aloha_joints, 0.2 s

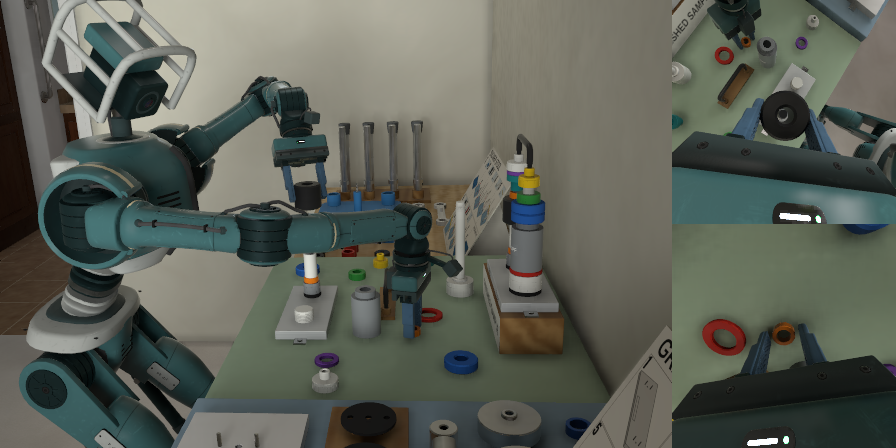R joints 87 13 -97 56 -88 82 59, 587 -92 17, 0 0 -100, -27 -96 0, 40. L joints 123 49 -99 123 -65 59 4, 379 62 241, 19 -51 -84, -94 -35 0, 55. Torso joints 287. Base. Camera 577 -1297 596, -10 95 -29, 99 9 -5
[2.149, 0.852, -1.732, 2.151, -1.142, 1.031, 0.073, 0.50, 1.522, 0.229, -1.688, 0.978, -1.537, 1.438, 1.026, 0.36, 0.287, 0.000, 0.000, 0.000]

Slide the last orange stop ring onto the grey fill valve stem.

[2.144, 0.842, -1.769, 2.173, -1.174, 0.986, 0.092, 0.43, 1.521, 0.229, -1.688, 0.978, -1.538, 1.437, 1.025, 0.19, 0.285, 0.000, 0.000, 0.000]
